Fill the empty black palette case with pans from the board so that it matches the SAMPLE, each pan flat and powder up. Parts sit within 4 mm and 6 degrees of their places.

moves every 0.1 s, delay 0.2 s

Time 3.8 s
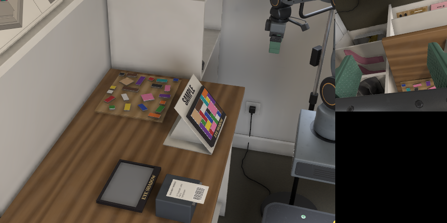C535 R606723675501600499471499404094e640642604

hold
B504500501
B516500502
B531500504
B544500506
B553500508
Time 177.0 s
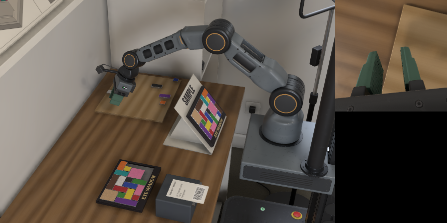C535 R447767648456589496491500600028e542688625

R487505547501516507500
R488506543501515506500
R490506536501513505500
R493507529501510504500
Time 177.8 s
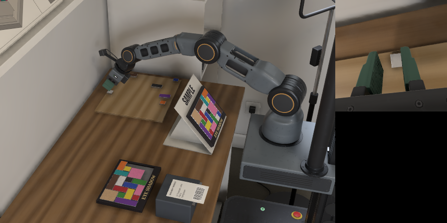C535 R439772680445582516529500596028e538704635

hold
hold
hold
R500500500
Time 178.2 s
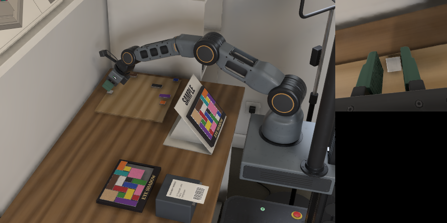C535 R439773681445581518530500595028e538704635

R500502500
R500506501500499500500
R500509501
R500510501
R500508500
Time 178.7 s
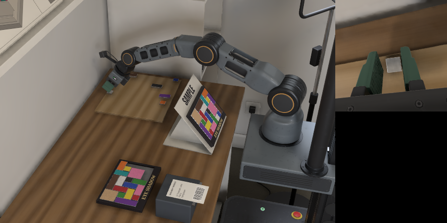C535 R439775681445581517529500596028e538705636

R500505500
R500502500
hold
R500500500500500500472
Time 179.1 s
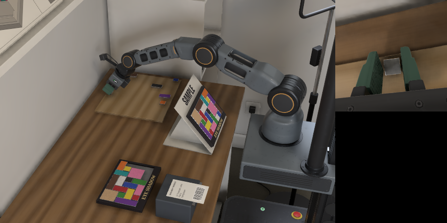C535 R439777681444581517529500596028e537706636

hold
hold
hold
hold
hold
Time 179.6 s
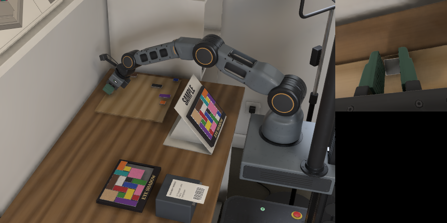C535 R439777681444581517529500596023e537707636

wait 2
R500493499
R501485498
R503475492500497500500
R505470484500494500500
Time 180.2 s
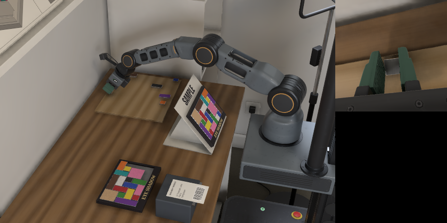C535 R439774681444581517529500596022e538704635

R508467472500491500500
R511470462500488499500
R513474455500485499500
R514479451500483500500
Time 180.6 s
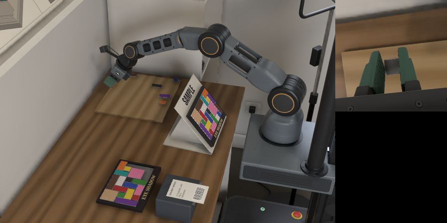C535 R442761670443581510517500599022e543691630

R515484449499483500500
R515487448499482499500
R516489447500482499500
R516491447500482500500
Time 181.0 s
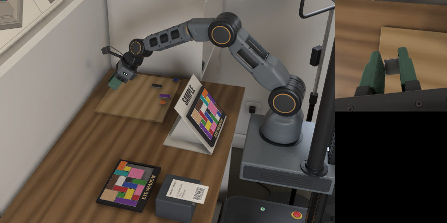C535 R448753648442581496492500600022e550678623

R516493446500482500500
R516496446499482500500
R517497446499481499500
R517498446500481499500
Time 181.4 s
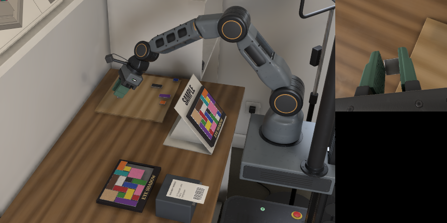C535 R455750626445581481467500594022e556671615

R516500447500482500500
R516502446499482500500
R517503447499482500500
R517504447500482500500
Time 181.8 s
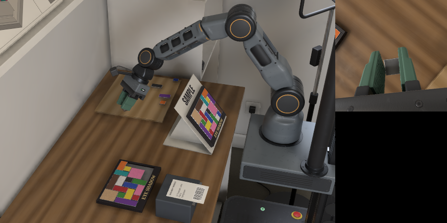C535 R462750603452581467443500582022e560667609

R517506447500482500500
R517507447500482500500
R517509449499483500500
R517512449499482499500
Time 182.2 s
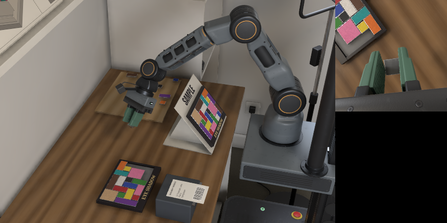C535 R470752580463581455423500564022e561666602

R517515451500483499500
R516519452500483500500
R515523457500485500500
R512525463499487500500
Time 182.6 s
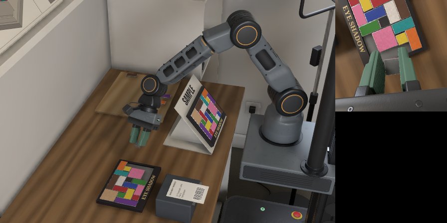C535 R477759559476581447409500542022e558668595

R509526472499491500500
R506525482500494500500
R503521491500497500500
R501515497
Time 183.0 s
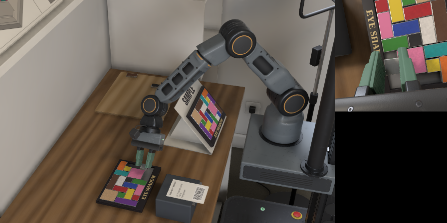C535 R482769546484581444404501529022e553673589

R501507500
hold
R500500500
hold
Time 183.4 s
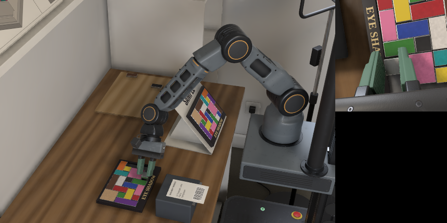C535 R482773545484581444404501528022e551675589

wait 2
R500500500500499500500
R500503500
R499504500
R499504500
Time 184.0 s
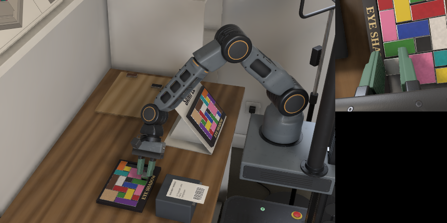C535 R482774545485581444404501527022e550676589

R500503500
hold
R500500499500500500510
R500500499500500500505
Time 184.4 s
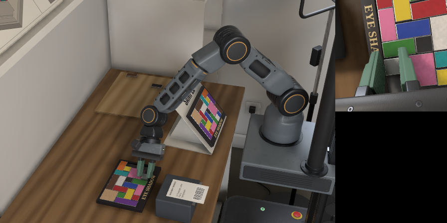C535 R482775545485581443404501527022e550676588

R500500500
hold
hold
hold
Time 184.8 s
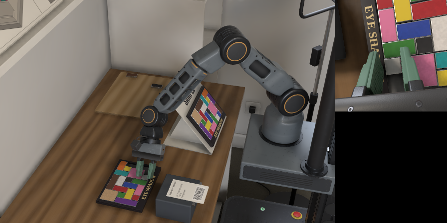C535 R482775545485581444404501527028e550676588

hold
hold
R500492500
R500483501500500500525
R500472503
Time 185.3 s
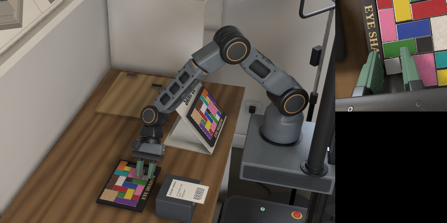C535 R482774545485581443404501527027e550676588

R501464506501500500500
R502456512502499500500
R503452519503499499500
R504454528504499499500
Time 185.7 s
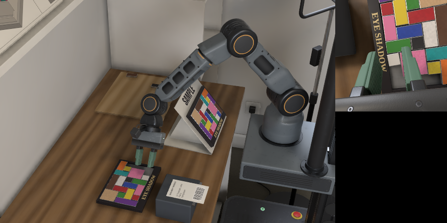C535 R482759548485582445404500526039e557669591

R505458534505499499500
R505463540505499498500
R506467544506499498500
R506473548507498498500
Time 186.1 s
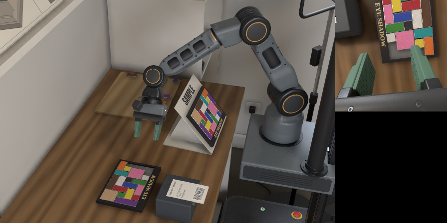C535 R484741562487586450403500525052e567662597

R507477550507498498500
R507482553507498498500
R507486555508498498500
R507491556508498498500
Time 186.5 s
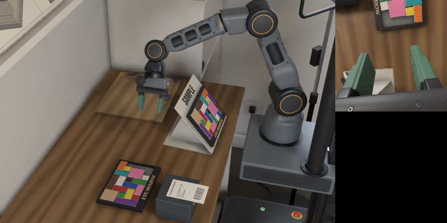C535 R487731583490590458403500523052e573659603

R507494556508498498500
R507498556508498498500
R507501557508498498500
R507505557508498498500
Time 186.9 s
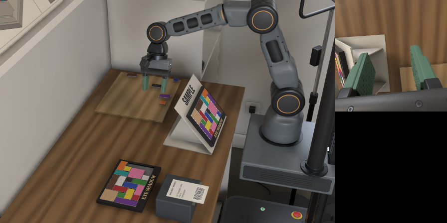C535 R490727607493595469402500521052e574659608

R507509556508498498500
R507513555508498498500
R506516555508498498500
R506520554508498498500
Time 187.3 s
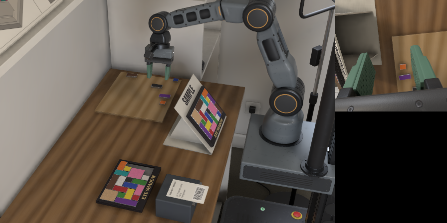C535 R493730631497598479402501518052e572660613

R506525552508498499500
R506530549507498499500
R505534546507499499500
R504539542506499499500
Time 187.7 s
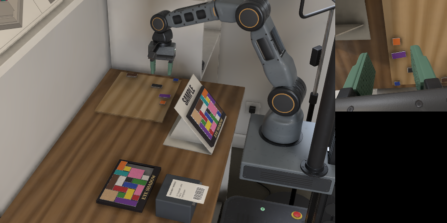C535 R496740653499599490401501516052e568664620

R504543536505499499500
R503546528504499500500
R502547521504499500500
R501542514
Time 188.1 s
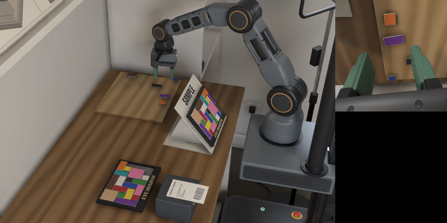C535 R498757668501600497401501515052e562670628

R501536508
R501526503501499500500
R500518501
R500509500
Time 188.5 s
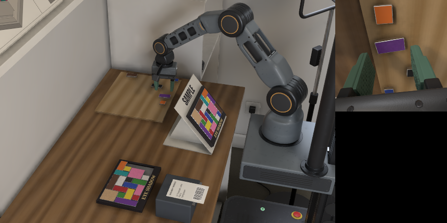C535 R498773672501600499401501514052e557676633

R500503500
hold
hold
R500504499500501500500
R501508499
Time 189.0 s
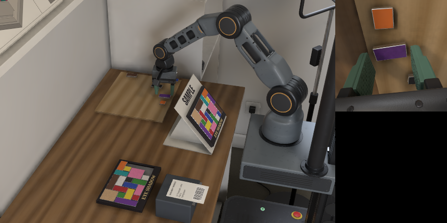C535 R498775672501600500401501513052e556677633

R501510499
R500509500
R500507500
R500504500
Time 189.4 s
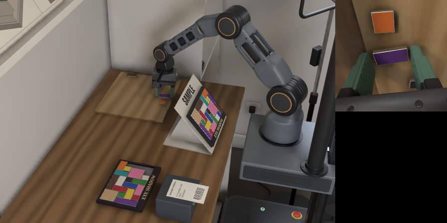C535 R498778672501600500401501514052e555678634

hold
hold
R500500500500500500460
R500500500500500500460
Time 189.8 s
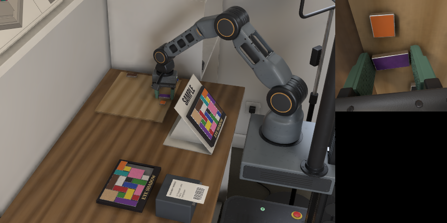C535 R498780672501600500401501514052e555679634

R500500500500500500460
hold
R500499500500500500490
R500499500500500500490
R500500500500500500490
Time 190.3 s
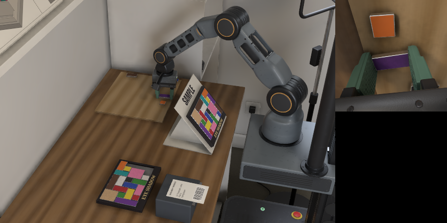C535 R498780672501600500401501514046e555679634

hold
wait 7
R500493500
R500484499
R499474496
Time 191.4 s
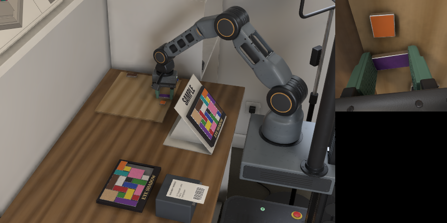C535 R498779672501600500401501514046e555678634

R498467492
R496461483500501500500
R494459474
R492462465500501500500
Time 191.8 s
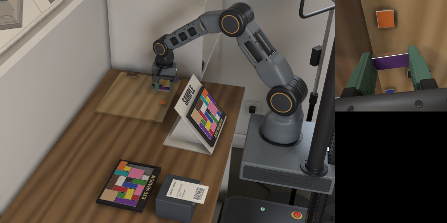C535 R497765668501600500401501515046e560672629

R490468460499502500500
R489474456
R489479453500502500500
R488483451
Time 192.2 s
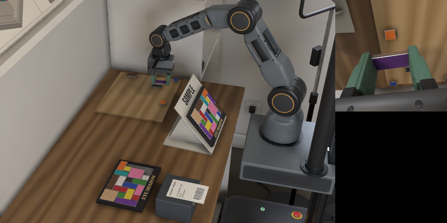C535 R493751652500600500401501517046e564666620

R488487451499502500500
R488490450
R487493449500502500500
R487496449500502500500
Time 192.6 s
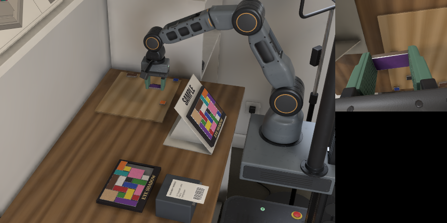C535 R488745631501600500402501519046e565664612

R487500449
R488503449499501500500
R488505448499502500500
R487508449500502500500
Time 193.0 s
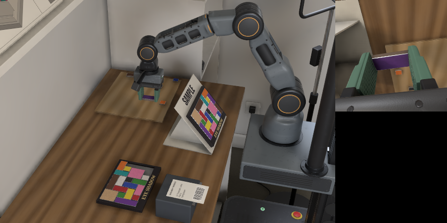C535 R483744608501600500402501522046e562665604

R487512450500502500500
R488516452499502500500
R488519453499502500500
R489525455
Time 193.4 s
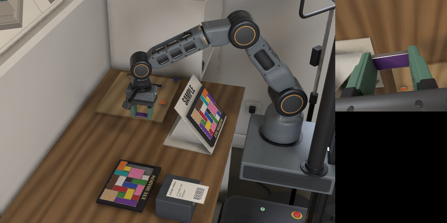C535 R478749587501600501403501525046e556669596

R490530458500501500500
R491534465
R493536473500501501500
R495534483
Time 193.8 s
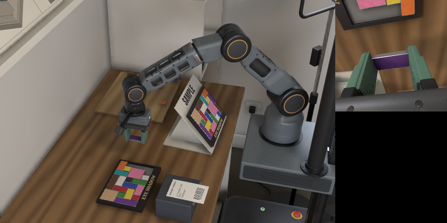C535 R473761569502600501404501527046e548678588

R497529491
R499522496
R500516499
R500508500
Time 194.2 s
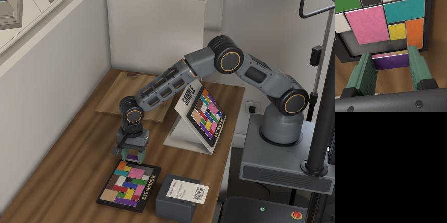C535 R472774564501600501404500527046e544684584

hold
hold
hold
R500501500
R500503501499501499500
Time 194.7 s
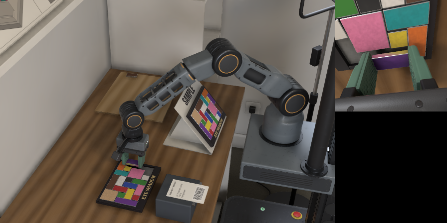C535 R472776564501600501404500527046e543685584

R501504501
R500503501
R499502499
R497501497
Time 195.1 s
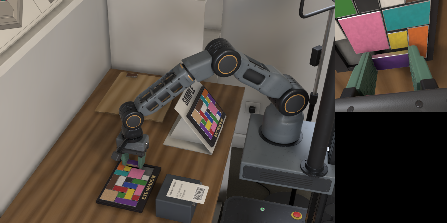C535 R472778564501600500404501528046e543685584

hold
R499500499
R500501501500500500510
R500501501500500500505
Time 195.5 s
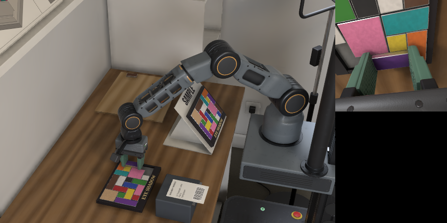C535 R471778563501600500404501528046e542686584

hold
hold
hold
hold
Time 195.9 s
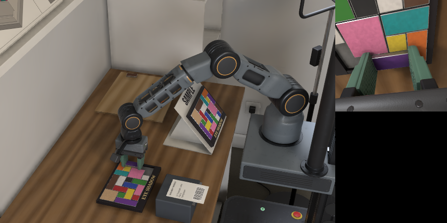C535 R471778563501600500404501528051e542687584

hold
hold
R501492500
R501482501500500500477
R502471505
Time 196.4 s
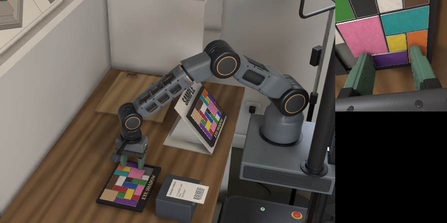C535 R471778563502600500404502528051e542686584

R503464511501500500500
R506460522502500500500
R509458532502499499500
R511462540503499499500
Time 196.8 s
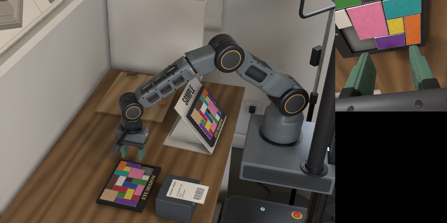C535 R472765567501600501404501528040e548678587

R513468545504499499500
R514474548504499499500
R514477551504499498500
R514481553504499498500
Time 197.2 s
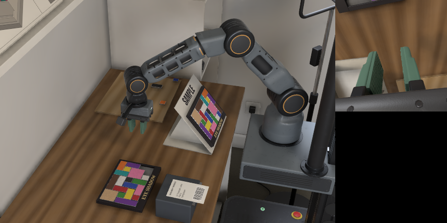C535 R477749584502600505404501527028e556669595

R515485553504499499500
R515488554504499499500
R515490554504499499500
R514493555505499499500
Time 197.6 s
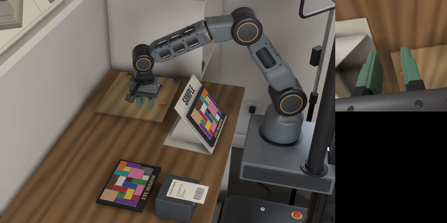C535 R483742607503599510403501525028e563664603

R515495555505499499500
R515497556504499499500
R515499556504499499500
R515501556505499499500
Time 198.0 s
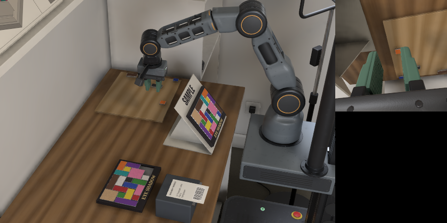C535 R490739630505599516403501524028e567662609

R515503555505499499500
R515505555504499499500
R515507556504499499500
R514510554505499499500
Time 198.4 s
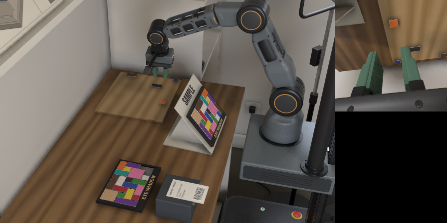C535 R496739654506597522402501522028e569662616

R514513553505499499500
R514516553504499499500
R514520553504499499500
R513525550504499499500
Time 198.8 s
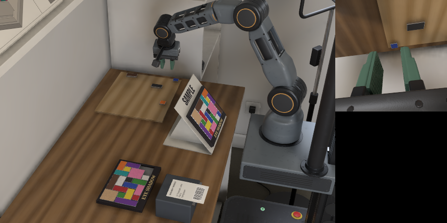C535 R503744677507596527402501521028e567665624

R512529546504499499500
R510534540504499500500
R508537533
R505537523502500500500
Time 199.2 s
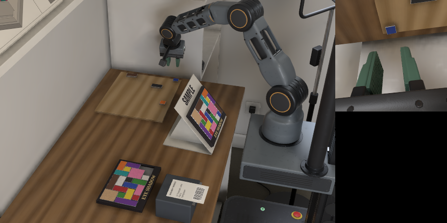C535 R508755698508594532402502519028e564672635

R502533514502500500500
R501526506
R500517502
R500509500
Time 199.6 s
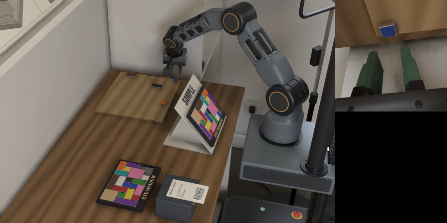C535 R511770707508594535402501519028e560679641

hold
hold
hold
R500504500
